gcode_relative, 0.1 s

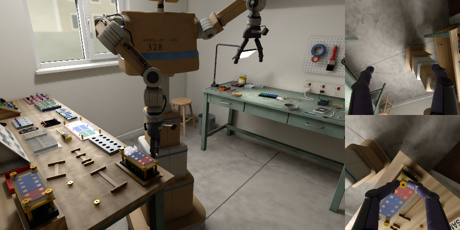R 439 -193 908, 0 0 -100, 82 -57 0, 12, tips 0 -13 146, 0 16 146. L 362 305 1242, 0 0 -100, 0 -100 0, 126, tips 0 75 146, 0 -74 147. Base. Camera 1157 -441 1371, -85 38 -36, 41 91 0

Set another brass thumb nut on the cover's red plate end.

T1 G91 G1 X0.1 Y0.8 Z-1.3 A0.0 B0.0 C0.0 S0.0
